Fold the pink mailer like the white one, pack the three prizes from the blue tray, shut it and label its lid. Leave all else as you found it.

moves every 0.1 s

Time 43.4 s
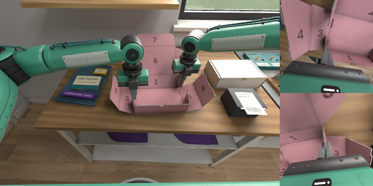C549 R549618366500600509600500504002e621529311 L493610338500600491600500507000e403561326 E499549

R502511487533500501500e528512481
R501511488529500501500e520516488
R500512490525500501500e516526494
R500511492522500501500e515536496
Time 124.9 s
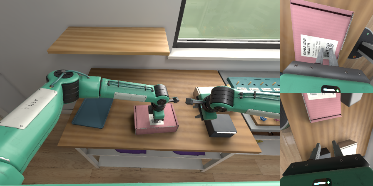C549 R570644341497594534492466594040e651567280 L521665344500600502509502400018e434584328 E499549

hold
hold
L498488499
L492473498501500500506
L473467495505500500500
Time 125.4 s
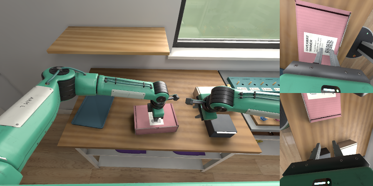C549 R570644340497594534492466594040e650567279 L519658343500600503509503400024e431581328 E499549

L453471490509500500506e455474500
L441477488511500501500
L438481488512500501506
L438483489512500501500
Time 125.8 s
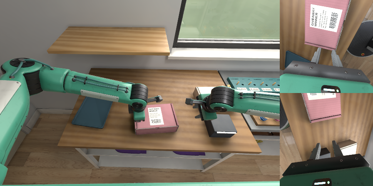C549 R570644341497594534492466594040e651567279 L495649338499598520509520402036e409572326 E499549

L441483490512500502504
L449486490511500502500e454486482
L460489492508500501500e465487484
L477494495504500501500e479494490
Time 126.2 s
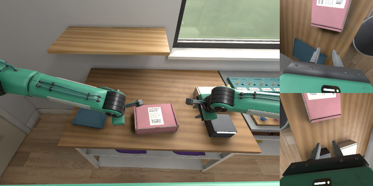C549 R570644341497594534492466594040e651567279 L475643335497594534508534406040e389565319 E499549

Le494499497
hold
hold
hold
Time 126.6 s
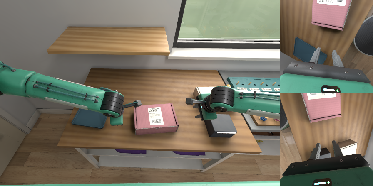C549 R570644341497594534492466594040e651567279 L475643335497594534508534406040e388565318 E499549

hold
hold
L499499499
hold
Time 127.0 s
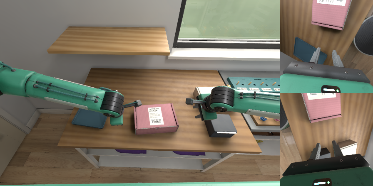C549 R570644341497594534492466594040e651567279 L475643335497594534508534406040e388565318 E499549

hold
hold
hold
hold
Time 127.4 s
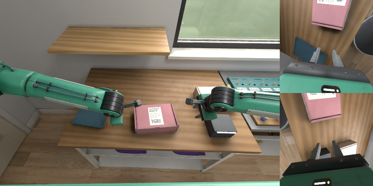C549 R570644341497594534492466594040e651567279 L475643335497594534508534406040e388565318 E499549

done
